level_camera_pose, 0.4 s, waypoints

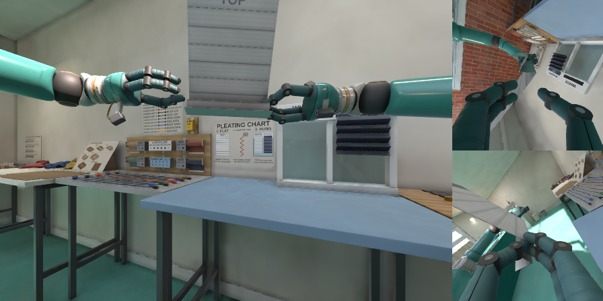R 94 -103 398, -100 5 8, 9 61 79, 0, tips 0 -3 143, 12 1 145, -12 1 145. L -116 -133 391, 100 1 4, -4 24 97, 32, tips 0 25 145, 12 -24 147, -12 -24 146. Base. Head 0 0. Camera 982, 0 0 100, 100 0 0
R523474349400505508509561579000t500500500i500500500m500500500 L471467348600501504496524597032t500500500i500500500m500500500 B500500500 E500500

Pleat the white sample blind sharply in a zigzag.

R523474350t500527481i500478487m500478487 L471466348600502505494520598032
